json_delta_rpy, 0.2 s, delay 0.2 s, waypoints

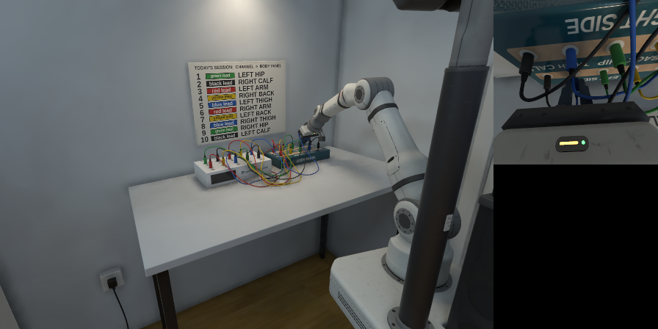R 831 -26 80, 65 13 -75, -20 98 -1, 13. Base. Camera -399 573 427, 92 -22 -32, -24 -97 -4

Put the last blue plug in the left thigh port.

{"arm": {"position": {"x": -1.2, "y": 0.1, "z": -9.7}, "rotation": {"roll": -0.1, "pitch": 0.5, "yaw": 0.1}, "grip": 0.00}}
